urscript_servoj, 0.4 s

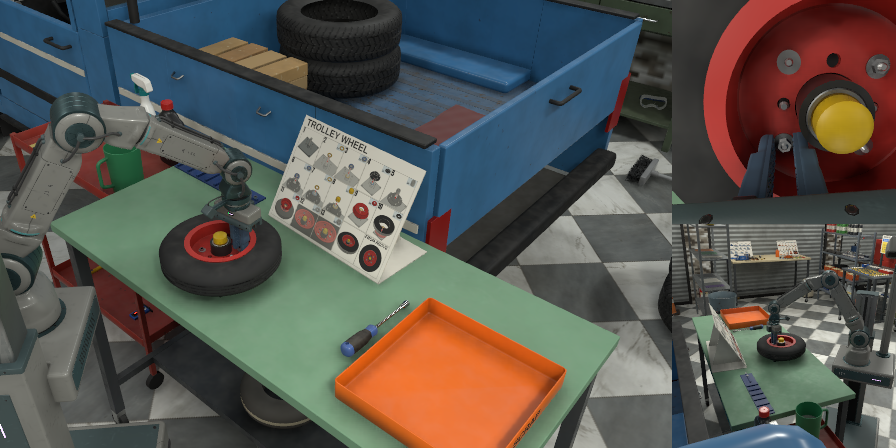R joints 87 27 14 99 -8 55 -29, 182 -496 953, 0 0 -100, 65 76 0, 15. Torso joints 475. Base. Camera -1163 -579 1939, 82 -9 -57, -10 -99 1
servoj([1.5166, 0.4700, 0.2450, 1.7296, -0.1353, 0.9553, -0.5112])
rq_move(220)
set_torso([0.475])
set_base([0.000, 0.000, 0.0000])

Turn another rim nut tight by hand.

servoj([1.6872, 0.4985, 0.4729, 1.7299, -0.2642, 0.9748, -1.3757])
set_base([0.000, 0.000, -0.0005])
